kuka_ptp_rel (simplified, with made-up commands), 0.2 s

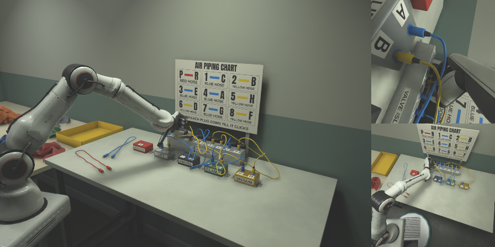R joints 37 38 89 -53 -32 -17, 783 -444 95, 56 -69 -45, 78 63 0, 0, tips 26 52 154, 27 79 157, 10 65 89, -14 62 79, -31 59 72. Torso joints 471. Base. Camera -599 -744 596, 93 22 -30, 24 -97 1

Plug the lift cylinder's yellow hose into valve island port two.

GRIP(0.4)
SET_thumb({thumb_x -0.1, thumb_y 2.7, thumb_z -1.5})
SET_index({index_x 0.0, index_y -2.5, index_z -1.9})
